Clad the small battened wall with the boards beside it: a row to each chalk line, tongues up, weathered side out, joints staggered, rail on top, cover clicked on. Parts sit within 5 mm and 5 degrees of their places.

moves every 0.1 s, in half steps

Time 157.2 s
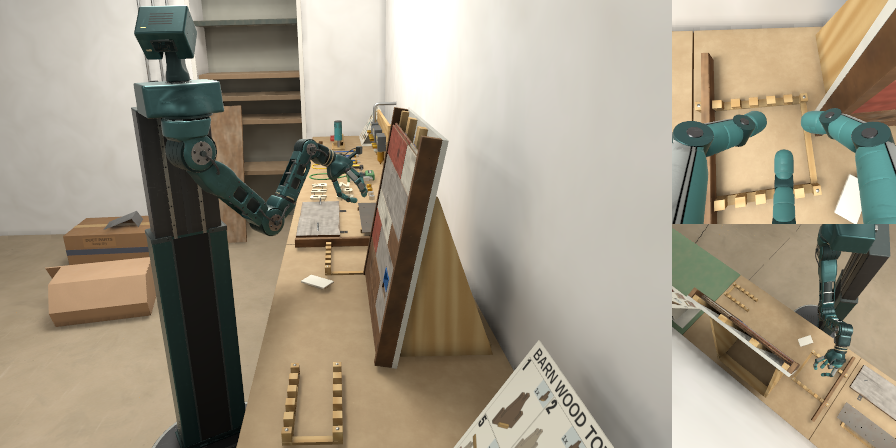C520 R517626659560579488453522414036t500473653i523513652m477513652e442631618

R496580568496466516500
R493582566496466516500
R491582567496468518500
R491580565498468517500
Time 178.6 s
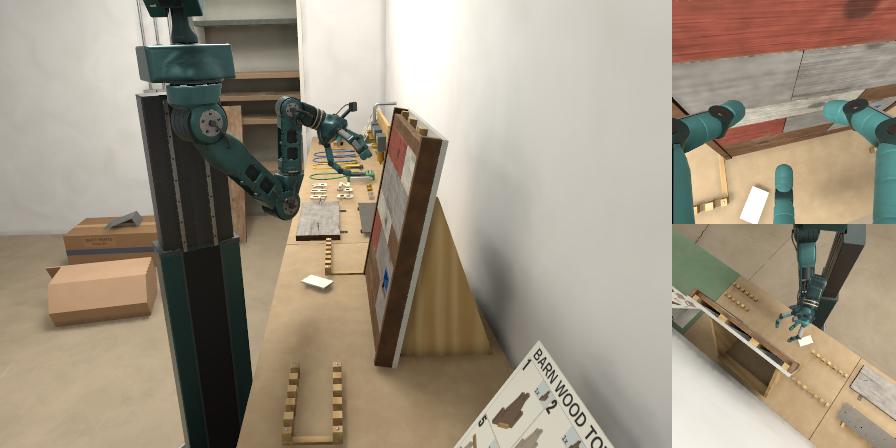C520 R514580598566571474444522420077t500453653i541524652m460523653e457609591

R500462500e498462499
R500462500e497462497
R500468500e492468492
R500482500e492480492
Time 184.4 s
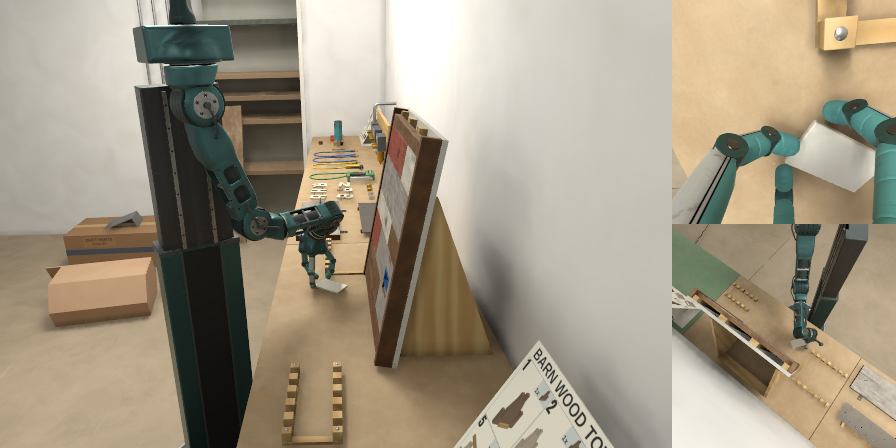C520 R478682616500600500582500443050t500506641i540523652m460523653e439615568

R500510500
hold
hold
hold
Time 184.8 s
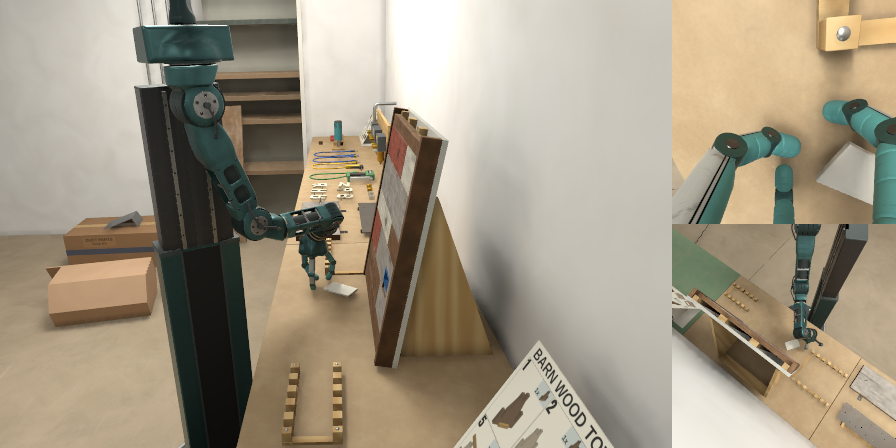C520 R478683616500600500582500443050t500507640i540523652m460523653e439615568

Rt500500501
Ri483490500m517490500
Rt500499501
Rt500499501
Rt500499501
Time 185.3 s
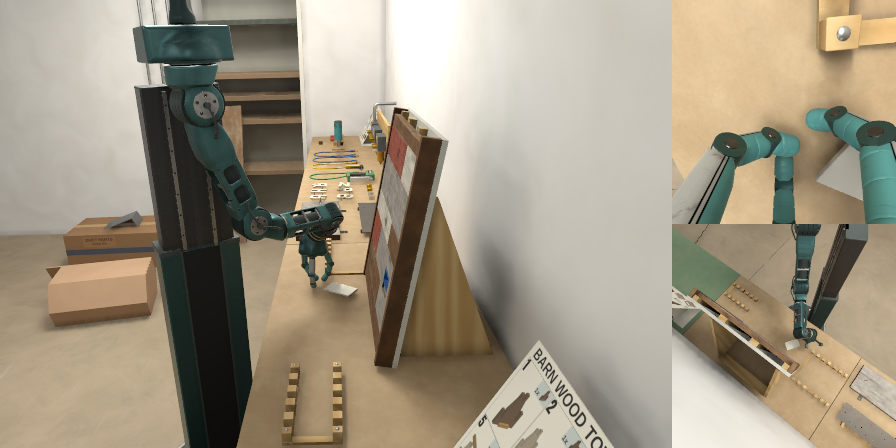C520 R478683616500600500582500443026t500506641i525515653m475515653e439615568

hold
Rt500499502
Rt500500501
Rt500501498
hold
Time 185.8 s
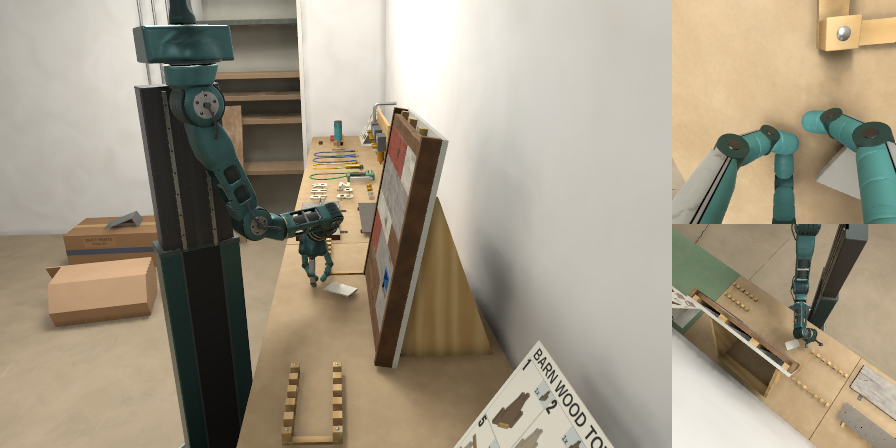C520 R478683616500600500582500443023t500506641i523514652m477513653e439615568

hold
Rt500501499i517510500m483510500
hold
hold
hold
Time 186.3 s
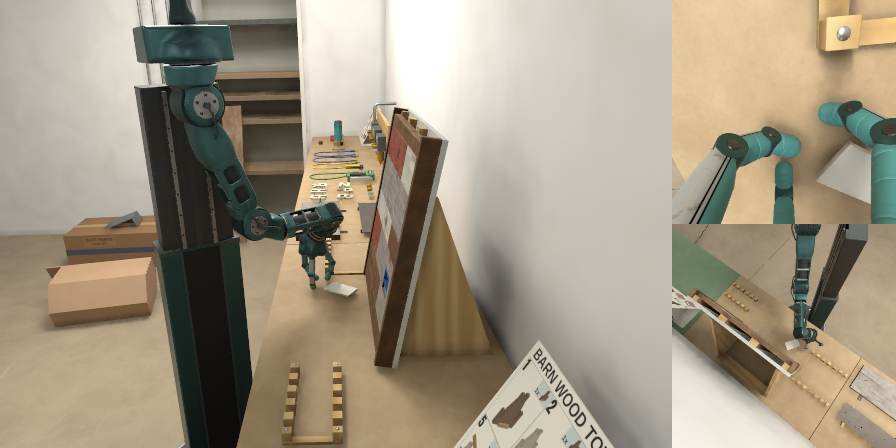C520 R478683616500600500582500443047t500507640i538522653m462522653e439615568

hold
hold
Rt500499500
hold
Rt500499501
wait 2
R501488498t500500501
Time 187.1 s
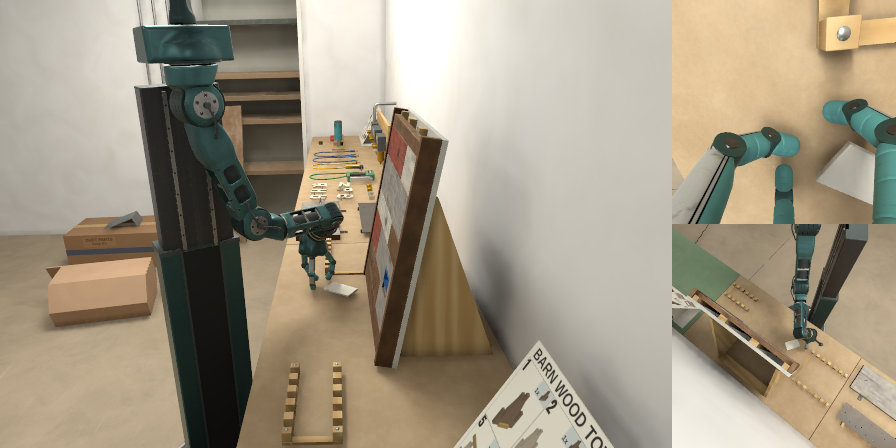C520 R478683616500600500582500443050t500506641i540523652m460523653e439615568

R505476495t500499501
R517466487t500499502
R531462477
R550466463498498501500
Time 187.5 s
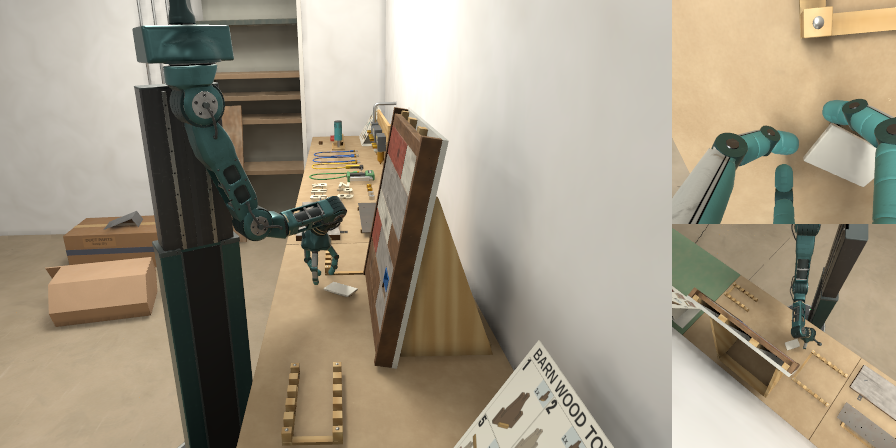C520 R481676614500600500582500443049t500505643i540523652m460523653e441615567

R562476454t500501498
R562488452t500502497
R553498459
R536504474
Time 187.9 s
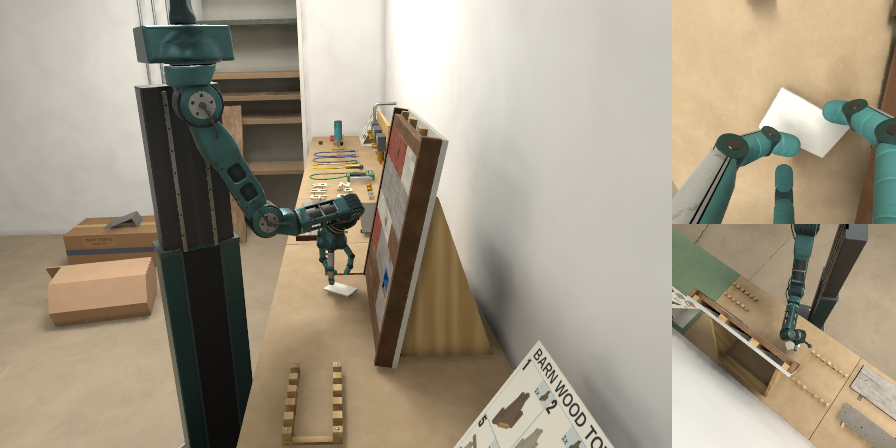C520 R494673604500600500583500444050t500507640i540523652m460523653e449612566

R519504486t500500499
R507502494
hold
hold
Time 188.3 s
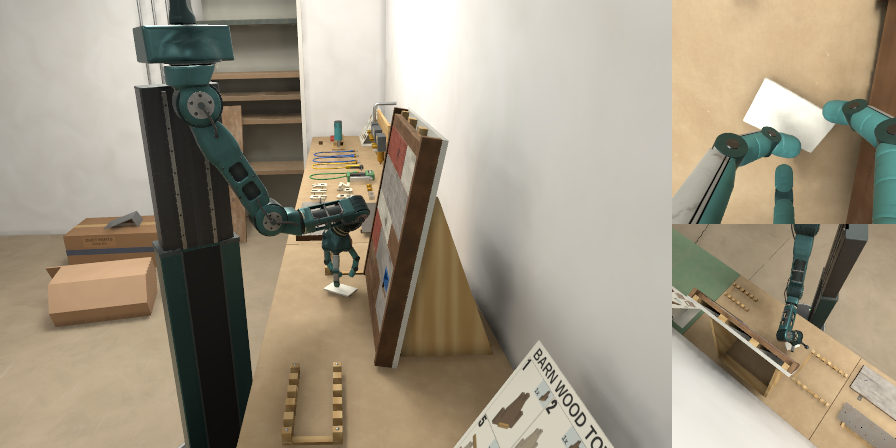C520 R497673602500600500583500444050t500507639i540523652m460523653e451611566

R500516500
R499532502
R499536502502500499500t500500501
R501532502
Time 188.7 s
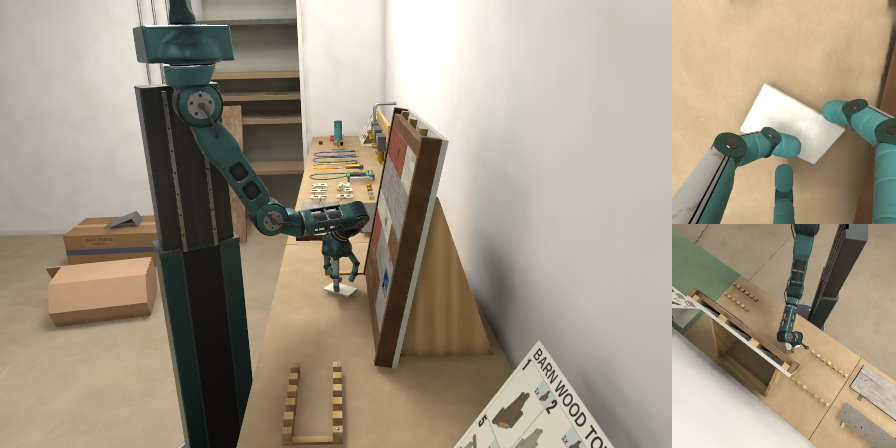C520 R496679602500600500583500444050t500507640i540523652m460523653e451611566

R500524500t500499501
R500516500t500499501
R500508500t500499501
Rt500499501
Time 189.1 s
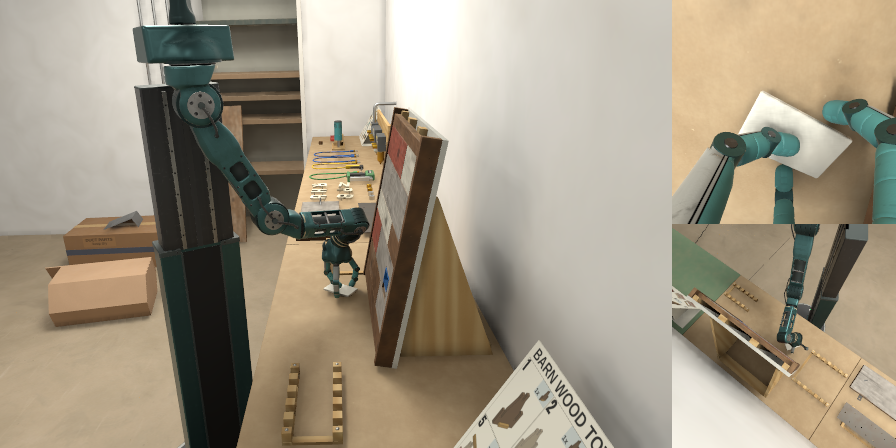C520 R497683602500600500583500444049t500506641i540523652m460523653e452610567

Rt500499502
hold
Rt500496503i492495500m508495500
R499502498t500496502i483490500m517490500
Rt500495499
